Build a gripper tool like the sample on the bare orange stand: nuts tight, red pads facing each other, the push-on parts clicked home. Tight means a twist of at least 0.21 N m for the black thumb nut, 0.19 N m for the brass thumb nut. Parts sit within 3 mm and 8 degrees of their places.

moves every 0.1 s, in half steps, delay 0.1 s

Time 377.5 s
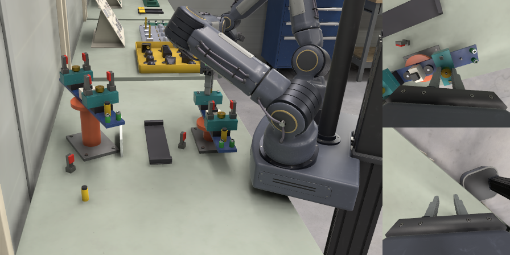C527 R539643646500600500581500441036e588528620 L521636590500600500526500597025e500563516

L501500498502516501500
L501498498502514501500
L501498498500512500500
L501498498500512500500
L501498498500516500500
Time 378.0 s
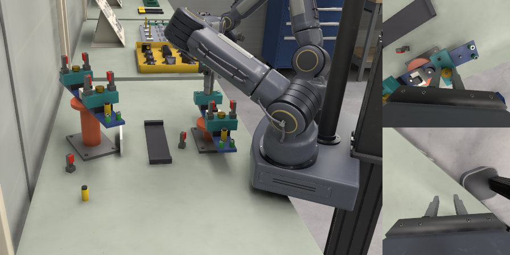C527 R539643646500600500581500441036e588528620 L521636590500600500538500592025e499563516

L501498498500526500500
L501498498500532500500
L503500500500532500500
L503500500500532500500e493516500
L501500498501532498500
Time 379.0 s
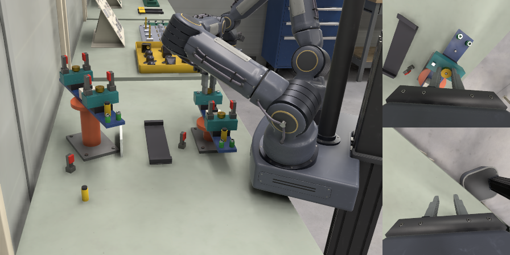C527 R539643646500600500581500441036e588528620 L520636590500600500580500560024e498567516

L501498498500522500500
L501500498500516500500
L503500500500514500500
L503500500500512500500
L503500500500512500500
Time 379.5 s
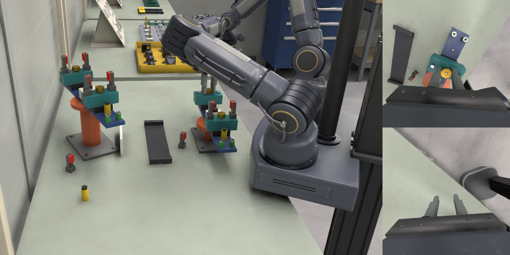C527 R539643646500600500581500441036e588528620 L520636590500600499589500546025e497568517

L502500497500518500500
L502500497501526498500e493514500
L502500497501532498500
L501500498500534500500
L501498498500526500500
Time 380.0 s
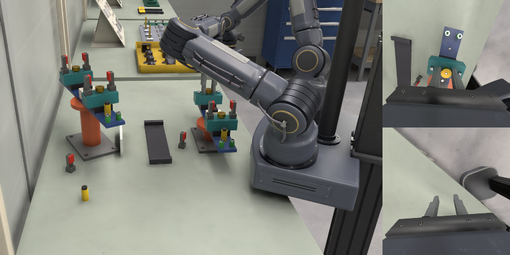C527 R539643646500600500581500441036e588528620 L520636590500600500596500526025e496570516

L502498497502512501500
hold
L502498497500500500500
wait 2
L502498497500500500510
L502498497500500500509
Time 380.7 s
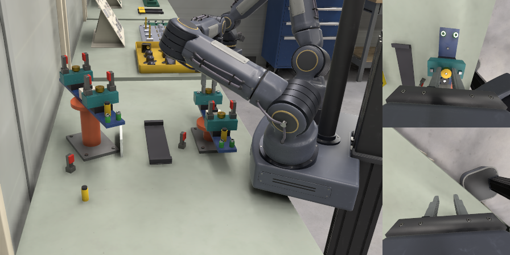C527 R539643646500600500581500441036e588528620 L520636591500600500598500518024e496570516

hold
hold
hold
hold
L501500498500476500500
L501500498500434500500e504492501
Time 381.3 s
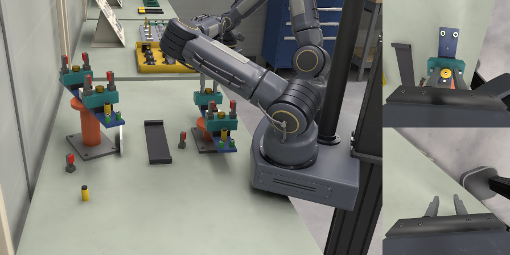C527 R539643646500600500581500441036e588528620 L521636590500600500598500518033e496570516

L501498498500406500500
L500498497500398500500
L502498497500396500500e510478500
L502498497500394500500
L501500498500396500500
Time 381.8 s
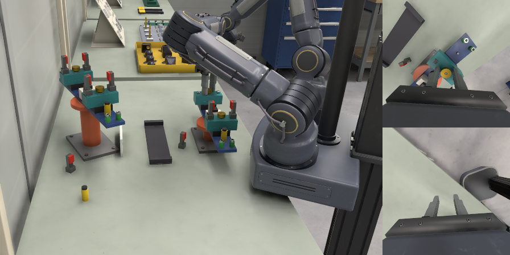C527 R539643646500600500581500441036e588528620 L521636591500600500555500584033e499565516

L500498497502394501500e513476499
L501498496502420501467
L502498497500462500500
hold
hold
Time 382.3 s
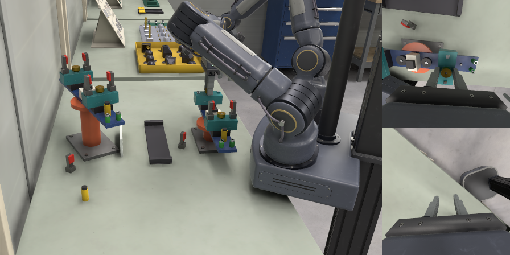C527 R539643646500600500581500441036e588528620 L521636590500600500482500598033e501560516

hold
hold
L501498498500508500500
L501498498500522500500
L500498497500530500500
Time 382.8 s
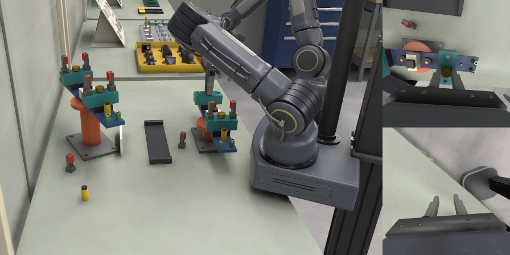C527 R539643646500600500581500441036e588528620 L521636590500600500484500599024e501560517

L498498499500532500500
L501498498502532501500
L501498498502532501500
L501498498500534500500
L501498498500536500500e492516501
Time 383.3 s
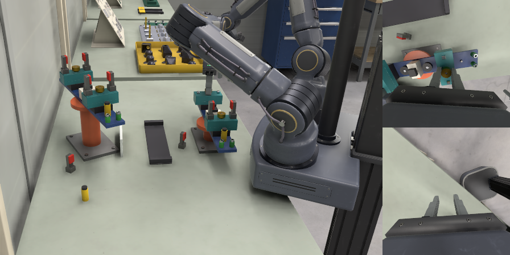C527 R539643646500600500581500441036e588528620 L521636590500600500511500599024e501561516

L503498500500532500500
L503500500500522500500
L501500498501514498500
L501500498503512500500
L501500498502512501500
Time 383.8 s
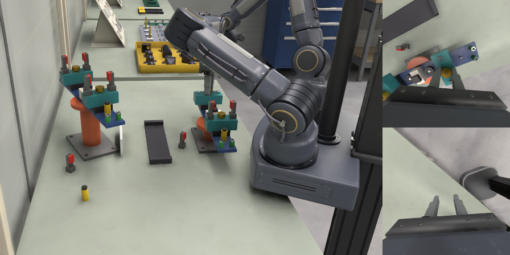C527 R539643646500600500581500441036e588528620 L521636590500600499533500594025e499564516

L501498498500512500500
L501498498500518500500
L501498498500526500500
L503498500500532500500
L501498498500532500500
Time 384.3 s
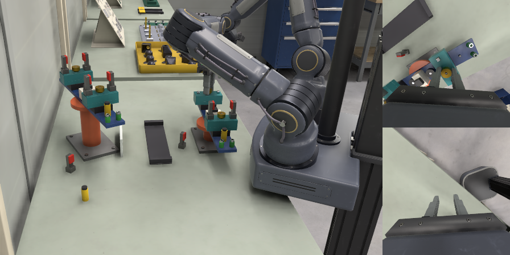C527 R539643646500600500581500441036e588528620 L521636590500600500547500588025e499564516

L501500498500532500500
L503500500500532500500
L503500500500532500500e493516500
L503498500503532500500
L503498500503532500500
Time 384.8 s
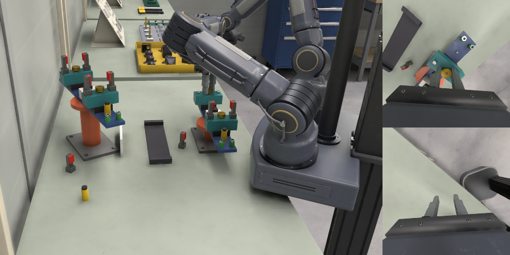C527 R539643646500600500581500441036e588528620 L520636590500600499571501570023e498567517

L504498498500536500500
L502498497500530500500
L501498498500522500500
L501498498500516500500
L504498498500514500500
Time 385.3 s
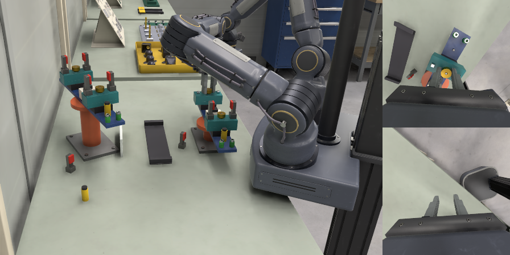C527 R539643646500600500581500441036e588528620 L520636590500600500586500551024e497568516

L502500497500512500500
L502500497500512500500
L502500497500518500500
L501500498500526500500
L501498498500532500500
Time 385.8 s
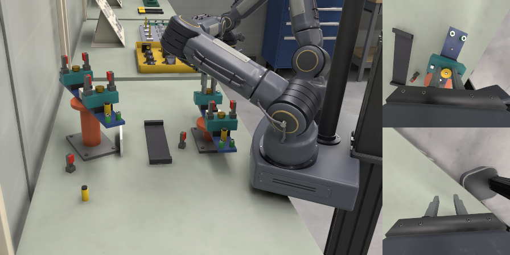C527 R539643646500600500581500441036e588528620 L520636590500600499592500540025e497568516

L501498498500534500500
L502498497500526500500e494514501
L502498497501512498500
hold
hold
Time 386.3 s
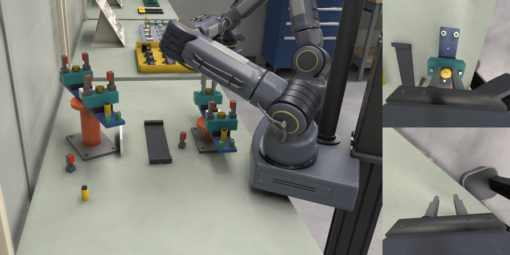C527 R539643646500600500581500441036e588528620 L520636590500600499598500518024e496571516

L501500498500500500510
L501500498500500500509
hold
hold
L501498498500492500500
L502498497502456501500
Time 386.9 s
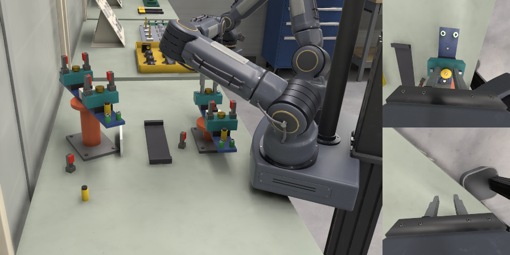C527 R539643646500600500581500441036e588528620 L521636591500600499598500518033e496571517

L502498497502418501500
L502498497500400500500e510478500
L501498498500398500500
L500498497500396500500
L501498498500396500500e510480500
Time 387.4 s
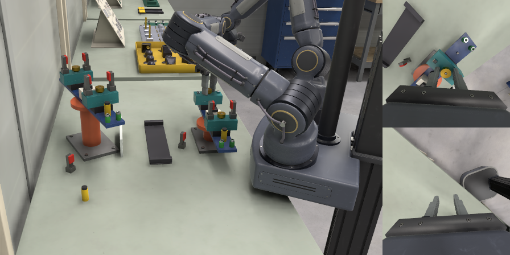C527 R539643646500600500581500441036e588528620 L521636591500600500555500584033e498566516

L501498498500398500500
L500498497500402500467
L501498496500440500500
hold
hold
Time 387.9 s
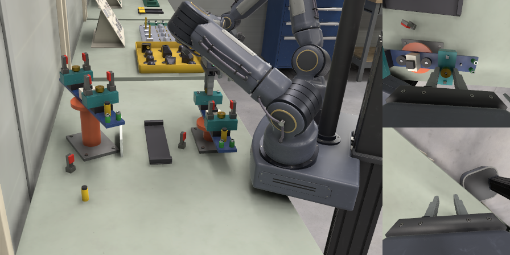C527 R539643646500600500581500441036e588528620 L521636590500600500482500598033e502560516

hold
hold
L501498498502502501500
L501498498502514501500
L501498498500526500500
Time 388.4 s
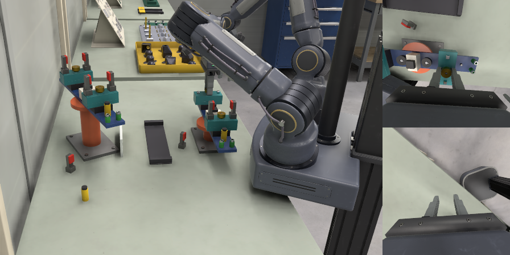C527 R539643646500600500581500441036e588528620 L521636590500600500484500599024e502559516

L501498498500532500500e492516501
L501498498500532500500
L501498498500530500500
L501498498502532501500
L501498498502536501500
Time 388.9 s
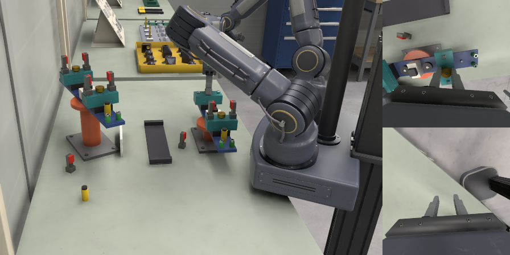C527 R539643646500600500581500441036e588528620 L521636590500600500511500599024e500562516

L501498498500536500500
L501498498500526500500
L501498498500518500500
L503500500500514500500
L501500498500512500500
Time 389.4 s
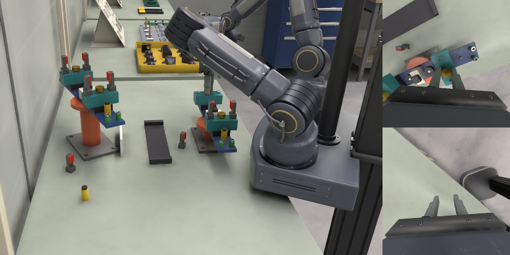C527 R539643646500600500581500441036e588528620 L521636590500600499533500594025e500563516

L501500498500512500500
L501498498501514498500
L501498498501522498500
L501498498502528501500
L503498500502532501500e493514500
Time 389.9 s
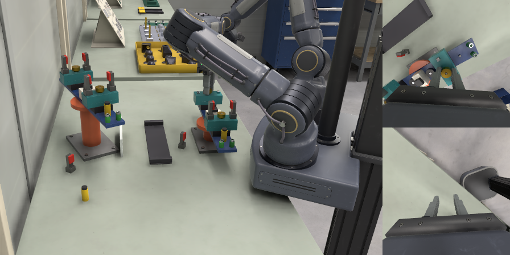C527 R539643646500600500581500441036e588528620 L520636590501600500547500588025e499564516

L504498498500534500500
L501500498500534500500
L501500498500532500500
L503500500500530500500
L501500498500530500500
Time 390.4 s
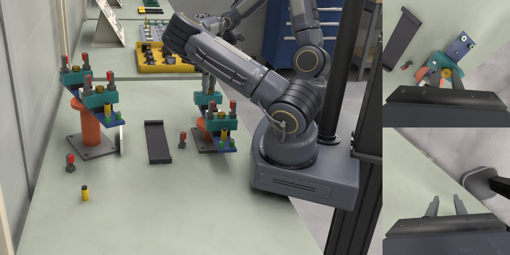C527 R539643646500600500581500441036e588528620 L521636590500600499572500570023e498566516

L501500498500532500500
L501498498500534500500
L502498497500528500500
L502498497502518501500
L502498497500514500500
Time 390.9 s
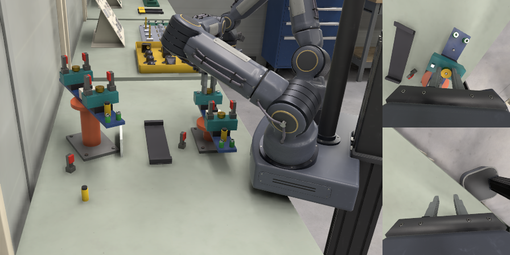C527 R539643646500600500581500441036e588528620 L520636590500600499586500551024e497568517

L501498498500514500500
L501500498500512500500
L503500500501514498500e494512501
L502500497500522500500
L502498497500530500500
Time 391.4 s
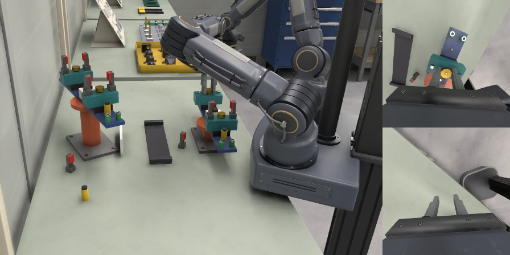C527 R539643646500600500581500441036e588528620 L520636591500600500592500540025e497569516

L502498497500534500500
L501498498500532500500
L501498498500518500500
hold
hold
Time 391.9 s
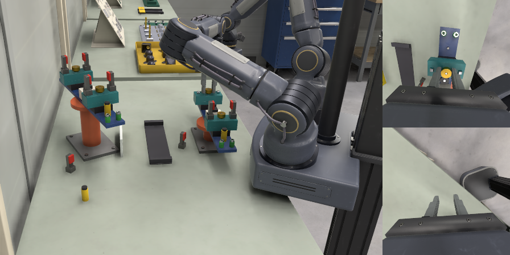C527 R539643646500600500581500441036e588528620 L520636590500600499598500518024e496570517

L502498497502500501510
L502498497502500501509
hold
hold
hold
hold
